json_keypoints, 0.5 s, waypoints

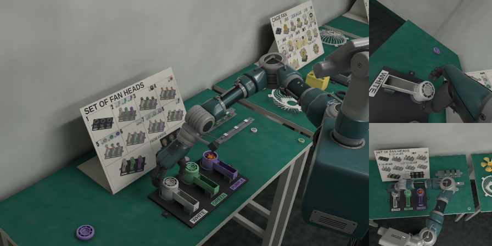R 508 -57 76, 1 -1 -100, 56 83 0, 67, tips 15 6 125, 24 87 125, 6 88 126, -10 41 63, -22 40 57. Base. Camera 150 927 1035, 26 -78 -57, -93 -36 7
{"arm": {"points": [507.0, -56.4, 196.3, 483.7, -93.3, 76.4, 532.7, -21.6, 76.2], "thumb": [14.7, 5.7, 124.6], "index": [23.8, 87.4, 125.5], "middle": [6.2, 87.7, 125.8], "ring": [-10.3, 40.9, 63.2], "little": [-22.1, 40.1, 56.8]}, "base": [0.0, 0.0, 0.000]}

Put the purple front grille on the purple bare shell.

{"arm": {"points": [522.2, -32.6, 237.7, 497.1, -68.2, 117.7, 549.8, 1.3, 117.8], "thumb": [14.8, 5.1, 124.6], "index": [23.4, 87.6, 125.5], "middle": [6.2, 87.4, 125.9], "ring": [-10.3, 40.7, 66.1], "little": [-21.7, 39.7, 58.2]}, "base": [0.0, 0.1, 0.000]}
